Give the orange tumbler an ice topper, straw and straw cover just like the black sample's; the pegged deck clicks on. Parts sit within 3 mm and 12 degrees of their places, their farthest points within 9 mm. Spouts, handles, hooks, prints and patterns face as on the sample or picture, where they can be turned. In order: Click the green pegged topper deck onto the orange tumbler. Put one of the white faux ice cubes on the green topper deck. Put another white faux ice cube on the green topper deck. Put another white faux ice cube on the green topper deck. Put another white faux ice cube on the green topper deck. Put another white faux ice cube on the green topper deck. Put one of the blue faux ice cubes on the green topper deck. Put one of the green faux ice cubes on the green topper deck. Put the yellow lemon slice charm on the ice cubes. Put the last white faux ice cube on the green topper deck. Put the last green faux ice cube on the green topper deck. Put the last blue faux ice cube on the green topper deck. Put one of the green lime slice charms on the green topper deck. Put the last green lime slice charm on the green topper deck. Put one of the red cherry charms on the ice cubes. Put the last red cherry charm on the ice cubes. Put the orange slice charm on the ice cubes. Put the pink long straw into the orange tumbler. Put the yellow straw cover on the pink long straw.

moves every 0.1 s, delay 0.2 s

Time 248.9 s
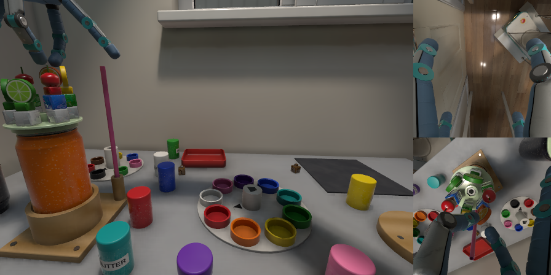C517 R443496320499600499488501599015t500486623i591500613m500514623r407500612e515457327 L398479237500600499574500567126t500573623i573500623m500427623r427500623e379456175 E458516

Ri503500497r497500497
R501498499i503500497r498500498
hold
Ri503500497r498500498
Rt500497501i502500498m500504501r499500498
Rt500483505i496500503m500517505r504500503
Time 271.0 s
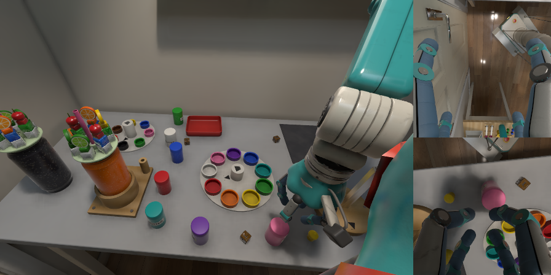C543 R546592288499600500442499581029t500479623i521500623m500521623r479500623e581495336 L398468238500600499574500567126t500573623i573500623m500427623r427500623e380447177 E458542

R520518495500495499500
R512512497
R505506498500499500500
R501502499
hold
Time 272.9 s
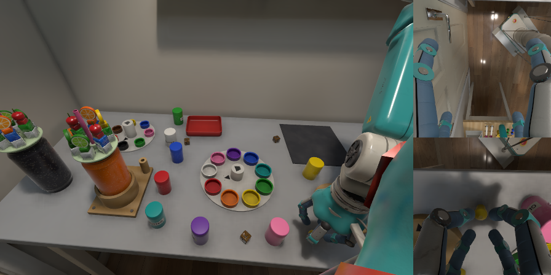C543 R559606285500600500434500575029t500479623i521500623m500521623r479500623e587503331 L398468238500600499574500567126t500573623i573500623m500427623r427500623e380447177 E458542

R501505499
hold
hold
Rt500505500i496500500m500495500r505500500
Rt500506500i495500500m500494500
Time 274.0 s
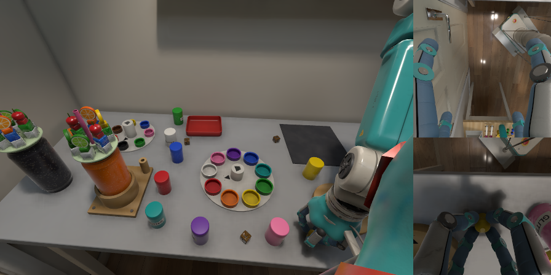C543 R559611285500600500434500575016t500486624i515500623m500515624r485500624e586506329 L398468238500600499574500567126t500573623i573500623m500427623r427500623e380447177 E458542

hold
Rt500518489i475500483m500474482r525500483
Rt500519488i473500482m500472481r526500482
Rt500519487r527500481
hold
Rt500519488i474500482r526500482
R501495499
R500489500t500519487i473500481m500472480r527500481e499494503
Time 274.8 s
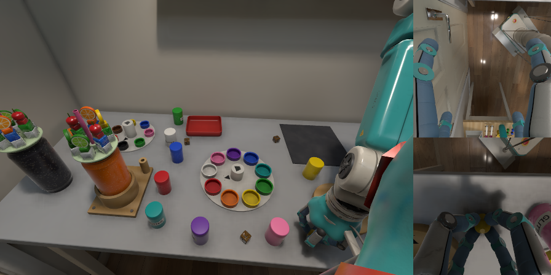C543 R559611285500600500434500575013t500487622i513500622m500513622r487500622e586506329 L398468238500600499574500567126t500573623i573500623m500427623r427500623e380447177 E458542

R499480502500501500500e500486506
R496472505500502500500e503479508
R492466512500504500500e505471510
R487462519500505500500e503465511
R483460525500507500500e501461510
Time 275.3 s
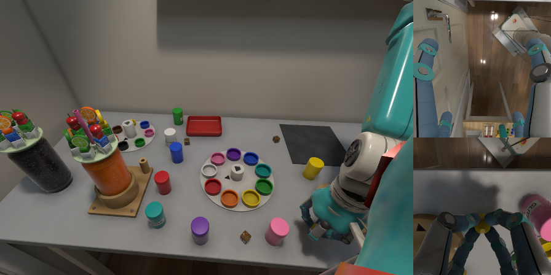C543 R558603286500600500435500576013t500488622i513500622m500513622r487500622e587501332 L398468238500600499574500567126t500573623i573500623m500427623r427500623e380447177 E458542

R481460529500508500500e501460507
R480460530500509500500e501459505
R479460531500509500500
R479461531500509500500
R479461529500509500500
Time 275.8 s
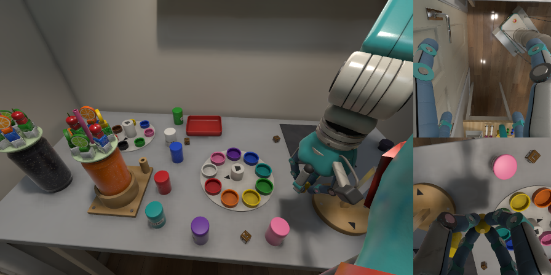C543 R549582300500600500446500584013t500488622i513500622m500513622r487500622e588479336 L398468238500600499574500567126t500573623i573500623m500427623r427500623e380447177 E458542

R476463526500509500500
R472468521500509500500
R464474514500509500500e475488507
R457479506500509500500
R452483501500508500500
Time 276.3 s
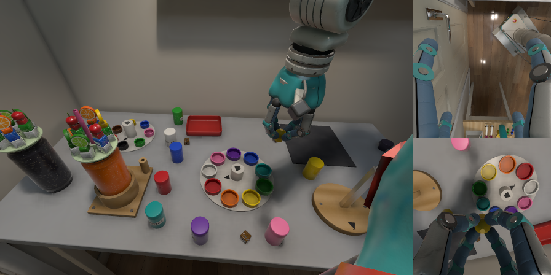C543 R535562316500600500462499592012t500488622i513500622m500513622r487500622e588462336 L398468238500600499574500567126t500573623i573500623m500427623r427500623e379447177 E458542

R450486498500508500500
R448486496500509500500
R448486496500509500500e452498504
R448486496500509501500
R448486496500509501500
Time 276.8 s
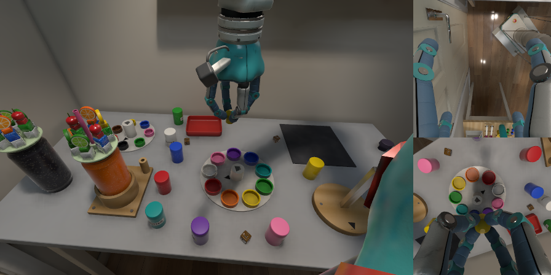C543 R509553317500600500478500597012t500488622i513500622m500513622r487500622e565461341 L398468238500600499574501567126t500573623i573500623m500427623r427500623e380447177 E458542

R449486495500509500500
R449486496500509500500
R449486496500509501500
R449486496501508501500e459499487
R448486496501508500500e456499483
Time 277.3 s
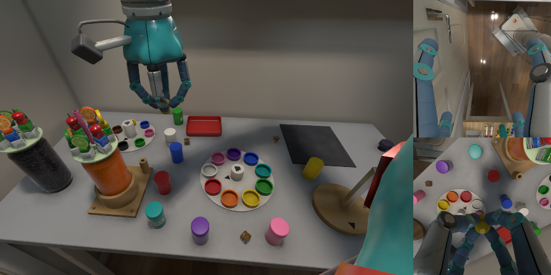C543 R480546315500600500495500600012t500488622i513500622m500513622r487500622e540461340 L398468238500600499574501567126t500573623i573500623m500427623r427500623e380447177 E458542

R449487496500509500500e458502481
R455490496500508501500
R464494497500506501500
R476498498500504501500
R486501499
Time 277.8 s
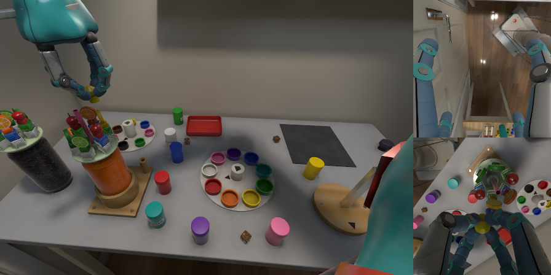C543 R452540313500600500511500599012t500488622i513500622m500513622r487500622e518462331 L398468238500600499574500567126t500573623i573500623m500427623r427500623e380447177 E458542

R495502499501501500500
hold
R501499500
hold
hold
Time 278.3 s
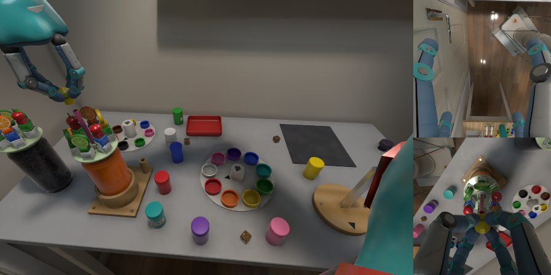C543 R444541313500600501516499599012t500488622i513500622m500513622r487500622e511464327 L398468238500600499574500567126t500573623i573500623m500427623r427500623e380447177 E458542

hold
hold
hold
R502498498
hold
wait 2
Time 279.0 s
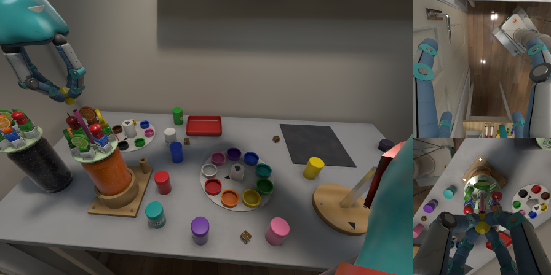C543 R444541313500600501515499599012t500488622i513500622m500513622r487500622e512464327 L398468238500600499574500567126t500573623i573500623m500427623r427500623e380447177 E458542

R500500499
R500502499
R500504499500500499500
R500505499
R500505499501500499500
R500504499
R500503499
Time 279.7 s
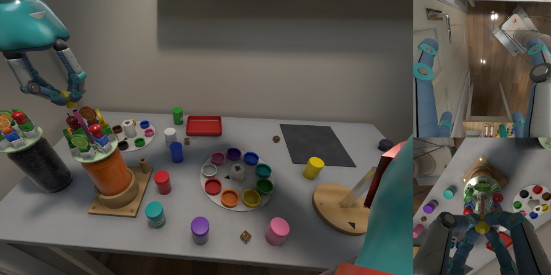C543 R444543312501600501515499599012t500488622i513500622m500513622r487500622e511465326 L398468238500600499574500567126t500573623i573500623m500427623r427500623e380447177 E458542

R501504499
R501504499
R501504499
R501505500
R501506500
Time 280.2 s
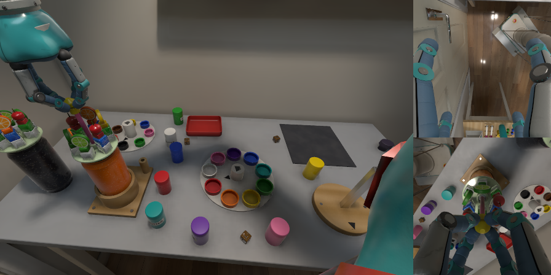C543 R444545312502600501515498599012t500488622i513500622m500513622r487500622e510467326 L398468238500600499574500567126t500573623i573500623m500427623r427500623e380447177 E458542

R501506499
R501506499
R501506500
R501499500
hold
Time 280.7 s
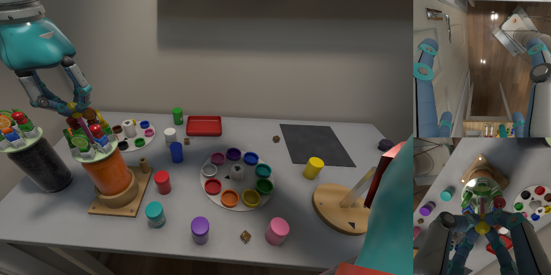C543 R444548313501600502515498599012t500488622i513500622m500513622r487500622e510468326 L398468238500600499574500567126t500573623i573500623m500427623r427500623e380447177 E458542

R500499500
hold
hold
hold
Rt500513493i481500489m500480488r518500489
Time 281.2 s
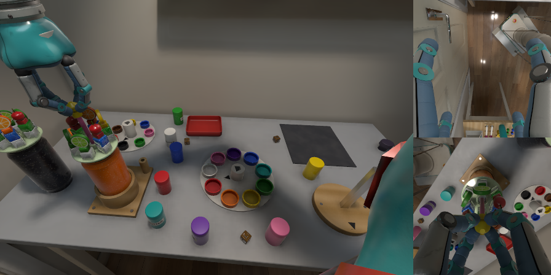C543 R444547313502600501515498599012t500487622i513500622m500513622r487500622e510468326 L398468238500600499574500567126t500573623i573500623m500427623r427500623e380447177 E458542

Rt500503499i495500498m500495498r505500498
Rt500499500i501500500m500501500r499500500
Rt500498500i502500500m500502500r498500500
Rt500497500i503500500m500503500r497500500
Ri503500500
Rt500498500m500502500r498500500
Rt500498500i502500500m500502500r497500500
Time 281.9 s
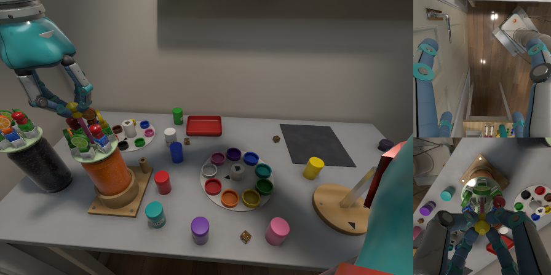C543 R444547313502600501515498599019t500484622i516500622m500516623r484500622e510468326 L398468238500600499574500567126t500573623i573500623m500427623r427500623e380447177 E458542

Rt500497500i502500500m500503500
Rr497500500
Ri502500501r498500501
Rt500499501
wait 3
R501494499
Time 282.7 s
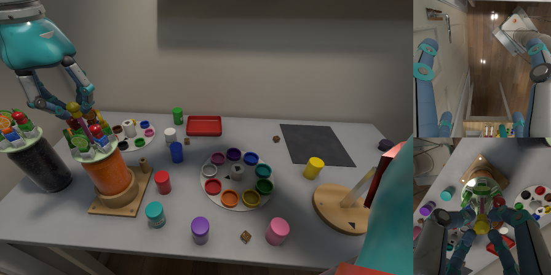C543 R444547313502600501515498599027t500480623i520500623m500520623r480500623e510468326 L398468238500600499574500567126t500573623i573500623m500427623r427500623e380447177 E458542

R502488499
R506481499
R512475498
R522471497
R531471496
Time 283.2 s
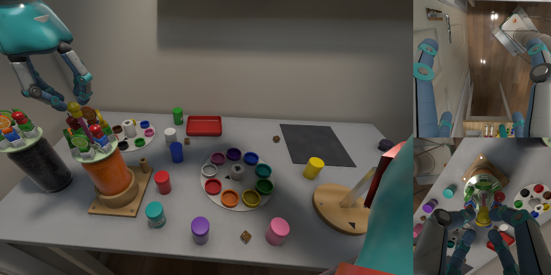C543 R446542312502600501515498599027t500480623i520500623m500520623r480500623e511466327 L398468238500600499574500567126t500573623i573500623m500427623r427500623e380447177 E458542

R532475496
R528482496
R518488497e515488505
R509494498
hold
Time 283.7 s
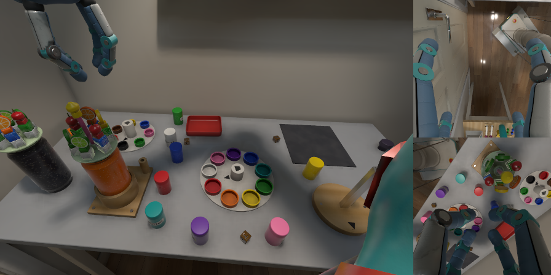C543 R460529311501600502515498599027t500480623i520500623m500520623r480500623e524455333 L398468238500600499574500567126t500573623i573500623m500427623r427500623e379447177 E458542

R501498500
hold
hold
hold
hold
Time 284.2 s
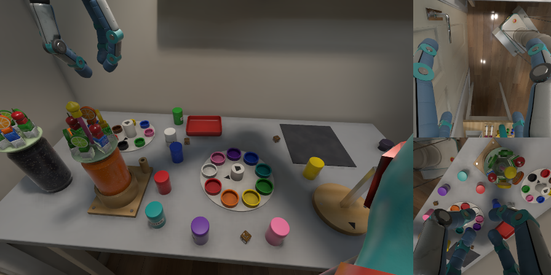C543 R461528311502600501515498599027t500480623i520500623m500520623r480500623e526453334 L398468238500600499574500567126t500573623i573500623m500427623r427500623e380447177 E458542

hold
hold
hold
hold
hold
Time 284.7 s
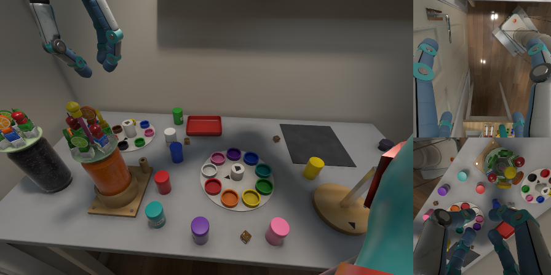C543 R461528311502600501515498599027t500480623i520500623m500520623r480500623e526453334 L398468238500600499574500567126t500573623i573500623m500427623r427500623e380447177 E458542

done
